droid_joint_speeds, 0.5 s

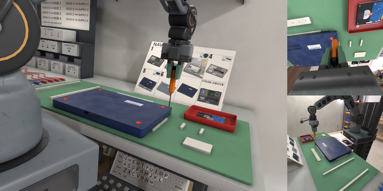R joints 0 36 84 0 60 166, 585 -1 159, 0 0 -100, 24 -97 0, 18. Torso joints 540. Base. Camera -9 -317 257, 78 57 -27, 61 -78 12

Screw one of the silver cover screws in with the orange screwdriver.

[0.01, -0.01, -0.02, 0.00, 0.03, -0.61, 0.91, 0.000, 0.000, 0.000, 0.000]
